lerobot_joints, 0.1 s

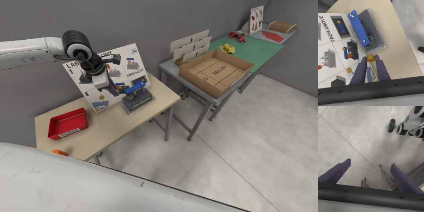R joints 148 -6 116 99 32 74 110, 334 -496 342, 0 0 -100, 0 100 0, 128. L joints 103 69 -103 117 -102 78 -7, 475 333 172, 31 6 -95, -79 -55 -29, 27. Torso joints 381. Camera 144 19 545, 61 15 -78, 24 -97 0
{"right_j1.pos": 148.2, "right_j2.pos": -6.3, "right_j3.pos": 115.7, "right_j4.pos": 98.6, "right_j5.pos": 32.3, "right_j6.pos": 74.4, "right_j7.pos": 110.5, "right_grip.pos": 100, "left_j1.pos": 103.3, "left_j2.pos": 68.8, "left_j3.pos": -103.3, "left_j4.pos": 116.6, "left_j5.pos": -102.1, "left_j6.pos": 77.9, "left_j7.pos": -6.9, "left_grip.pos": 21, "t1.pos": 381.5}

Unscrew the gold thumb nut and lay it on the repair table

{"right_j1.pos": 148.2, "right_j2.pos": -6.3, "right_j3.pos": 115.7, "right_j4.pos": 98.7, "right_j5.pos": 32.4, "right_j6.pos": 74.3, "right_j7.pos": 110.4, "right_grip.pos": 100, "left_j1.pos": 106.1, "left_j2.pos": 68.6, "left_j3.pos": -107.3, "left_j4.pos": 118.4, "left_j5.pos": -102.9, "left_j6.pos": 82.1, "left_j7.pos": -11.2, "left_grip.pos": 0, "t1.pos": 382.2}
